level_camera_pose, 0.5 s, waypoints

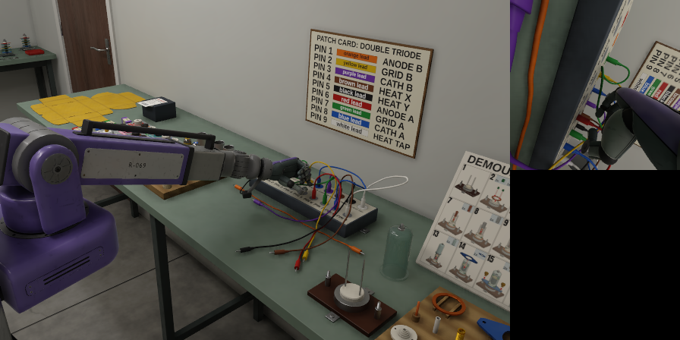R 169 631 1199, 83 32 -45, 47 1 88, 8, tips 17 29 104, 18 67 105, 6 36 86, -8 31 78, -19 32 71. Base. Camera 708, 0 43 90, 100 -1 0
R542658550583532455547501588008t500500500i500500500m500500500r500500500l500500500 B500500500

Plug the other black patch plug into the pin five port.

R527651542548585477549495587008m500501501r500500499
